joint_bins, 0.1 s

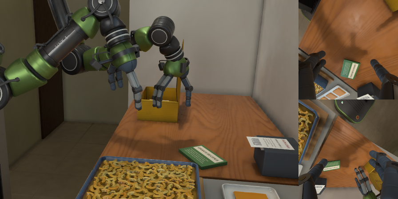R joints -18 -1 133 -20 -110 -116, 432 -100 205, 4 35 -93, -62 74 25, 102, tips 0 -60 145, 12 59 147, -12 59 147. L joints -20 15 101 -26 -93 -127, 558 79 138, -4 -13 -99, 79 61 -11, 110, tips 0 64 146, 12 -63 147, -12 -63 147. Torso joints 641. Base. Camera 570 -924 419, -9 96 -26, 99 10 3

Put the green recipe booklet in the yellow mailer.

128 128 128 128 128 128 207 128 128 128 128 128 128 128 128 128 123 138 109 123 134 132 224 128 128 128 128 128 128 128 128 128 128 128 128 128
